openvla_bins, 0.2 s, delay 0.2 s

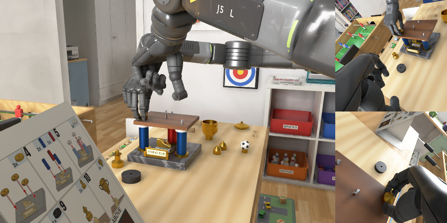R -74 10 927, 1 97 26, -29 25 -92, 17, tips 14 30 124, 24 63 125, 6 62 124, -10 40 63, -21 39 57. L 1 -24 592, 12 94 32, 53 22 -82, 28, tips 16 -17 107, 16 -76 108, 6 -44 74, -10 -40 66, -21 -39 60. Base. Camera 1125, 0 -97 -25

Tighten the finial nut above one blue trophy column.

128 128 128 127 190 145 6 128 128 128 128 128 128 128 128 128 128 128 126 128 128 127 128 128 128 128 128 128 73 128 128 128 128 128 128 128 128 128 128 128 128 128 128 128 128 128 128
